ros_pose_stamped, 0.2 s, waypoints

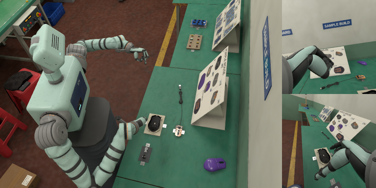R 330 -3 154, -25 43 -87, 85 53 1, 61, tips 13 -11 103, 13 89 104, 5 37 62. L 365 305 302, 38 -66 -65, -90 -11 -42, 0, tips 18 -38 67, 14 -40 105, 5 -36 62. Base. Camera 529 -684 1238, -14 62 -77, 99 7 -13
right_pose: {position: {x: 0.3303, y: -0.0032, z: 0.1541}, orientation: {x: -0.469, y: -0.844, z: -0.131, w: 0.223}}
right_gripper: {position: 0.0607}
right_thumb: {thumb_x: 0.0127, thumb_y: -0.0105, thumb_z: 0.1032}
right_index: {index_x: 0.0130, index_y: 0.0888, index_z: 0.1039}
right_middle: {middle_x: 0.0049, middle_y: 0.0366, middle_z: 0.0624}
left_pose: {position: {x: 0.3645, y: 0.3053, z: 0.3022}, orientation: {x: 0.623, y: -0.661, z: 0.406, w: 0.096}}
left_gripper: {position: 0.0000}
left_thumb: {thumb_x: 0.0181, thumb_y: -0.0375, thumb_z: 0.0674}
left_index: {index_x: 0.0144, index_y: -0.0403, index_z: 0.1046}
left_middle: {middle_x: 0.0050, middle_y: -0.0363, middle_z: 0.0623}
base: {forward: 0.0000, left: 0.0000, turn_left: 0.000}

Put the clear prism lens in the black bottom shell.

right_pose: {position: {x: 0.3329, y: -0.0386, z: 0.1207}, orientation: {x: -0.587, y: -0.790, z: -0.032, w: 0.178}}
right_gripper: {position: 0.0611}
right_thumb: {thumb_x: 0.0126, thumb_y: -0.0103, thumb_z: 0.1033}
right_index: {index_x: 0.0138, index_y: 0.0890, index_z: 0.1043}
right_middle: {middle_x: 0.0049, middle_y: 0.0366, middle_z: 0.0623}
left_pose: {position: {x: 0.3646, y: 0.3053, z: 0.3022}, orientation: {x: 0.623, y: -0.661, z: 0.406, w: 0.096}}
left_thumb: {thumb_x: 0.0189, thumb_y: -0.0368, thumb_z: 0.0673}
left_index: {index_x: 0.0139, index_y: -0.0410, index_z: 0.1050}
left_middle: {middle_x: 0.0049, middle_y: -0.0359, middle_z: 0.0627}
base: {forward: 0.0001, left: -0.0002, turn_left: 0.001}
